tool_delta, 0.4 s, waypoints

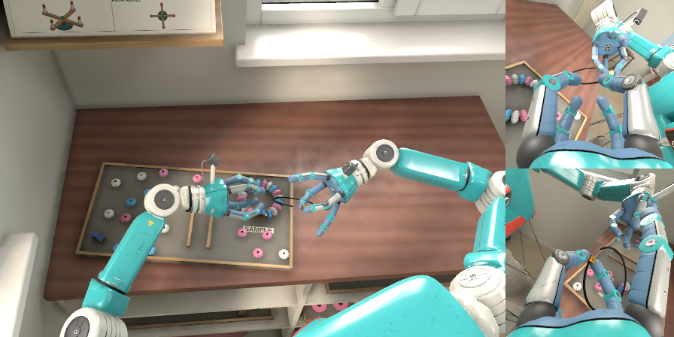R 156 887 516, -82 21 -53, -34 57 75, 6, tips 0 -10 123, 80 0 119, 0 10 123, -81 0 119. L 45 883 539, 95 23 22, 25 -97 -7, 35, tips 0 24 123, 24 0 123, 0 -24 123, -24 0 123. Base. Camera 1080, 3 82 57, 100 -4 0

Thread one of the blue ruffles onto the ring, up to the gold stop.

R500499500500500500494t500504498i500500500m500493497r500500500 L500500501500500500501t500500501i500500500m500500500r500500500 B513505423
